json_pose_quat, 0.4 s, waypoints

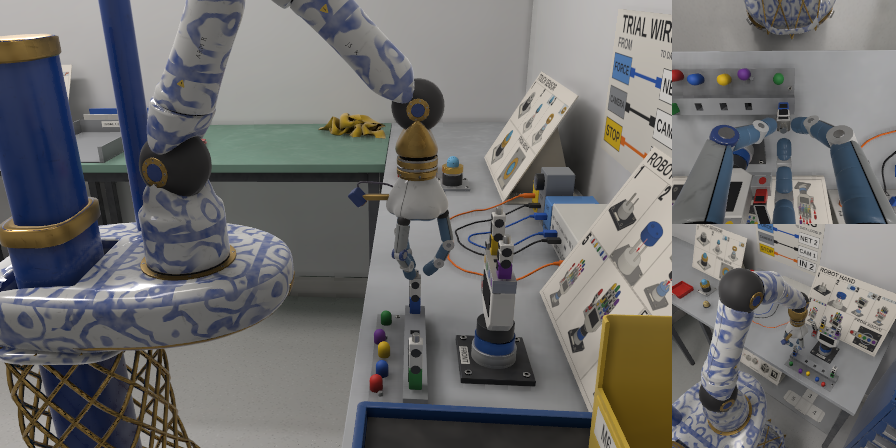R 442 -59 903, 1 0 -100, 56 83 0, 20, tips 0 -18 146, 16 9 147, -15 9 146. Base. Camera 378 -903 1311, -7 93 -37, 100 6 -4
{"arm": {"position": [0.442, -0.059, 0.903], "rotation": [0.003, 0.293, 0.956, 0.002], "gripper": 0.020, "thumb": [0.000, -0.018, 0.146], "index": [0.016, 0.009, 0.147], "middle": [-0.015, 0.009, 0.146]}, "base": [0.000, 0.000, 0.000]}

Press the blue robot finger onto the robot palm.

{"arm": {"position": [0.442, -0.059, 0.898], "rotation": [0.004, 0.293, 0.956, 0.001], "gripper": 0.019, "thumb": [0.000, -0.017, 0.146], "index": [0.015, 0.008, 0.147], "middle": [-0.014, 0.008, 0.146]}}
